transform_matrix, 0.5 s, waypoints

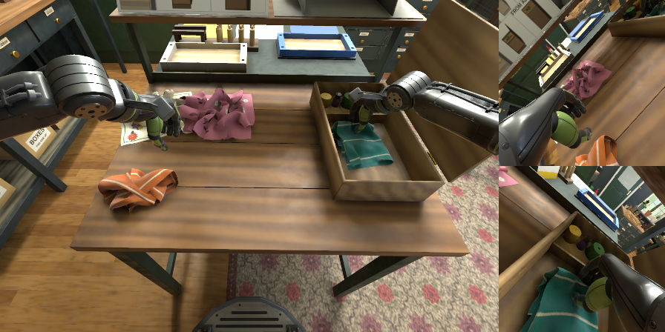R 640 -322 37, 1 0 -100, 100 -2 1, 25, tips 15 27 125, 21 67 125, 4 67 125, -12 67 122, -28 70 109. L 468 192 147, 1 0 -100, -96 27 -1, 29, tips 15 -25 124, 21 -69 125, 4 -69 125, -13 -69 122, -27 -71 109. Base. Head 0 52. Camera 99 13 521, 61 -1 -79, 0 -100 1
right matrix: 0.016 1.000 0.008 0.640 1.000 -0.016 0.001 -0.322 0.001 0.008 -1.000 0.037; gripper: 0.025; thumb: 0.015 0.027 0.125; index: 0.021 0.067 0.125; middle: 0.004 0.067 0.125; ring: -0.012 0.067 0.122; little: -0.028 0.070 0.109
left matrix: -0.272 -0.962 0.011 0.468 -0.962 0.272 0.003 0.192 -0.006 -0.009 -1.000 0.147; gripper: 0.029; thumb: 0.015 -0.025 0.124; index: 0.021 -0.069 0.125; middle: 0.004 -0.069 0.125; ring: -0.013 -0.069 0.122; little: -0.027 -0.071 0.109
base: 0.000 0.000 0.000
head: -0.001 0.907

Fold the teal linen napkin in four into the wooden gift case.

right matrix: 0.016 1.000 0.008 0.626 1.000 -0.016 0.001 -0.322 0.002 0.008 -1.000 0.071; gripper: 0.036; thumb: 0.015 0.022 0.125; index: 0.021 0.072 0.125; middle: 0.004 0.072 0.125; ring: -0.012 0.073 0.122; little: -0.028 0.075 0.109
left thumb: 0.015 -0.024 0.124; index: 0.021 -0.069 0.126; middle: 0.004 -0.068 0.125; ring: -0.012 -0.068 0.122
